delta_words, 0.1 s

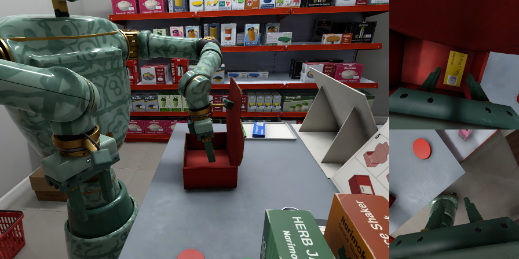R -196 305 346, 0 100 0, -53 0 -85, 46. L 38 366 632, 21 98 -1, 0 -1 -100, 61. Base. Camera 1301, -1 41 91, 100 3 0

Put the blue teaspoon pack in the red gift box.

R right 0 tipaway 0 L left 1 up 29 away 36 tipaway 1 cw 1 B500500500
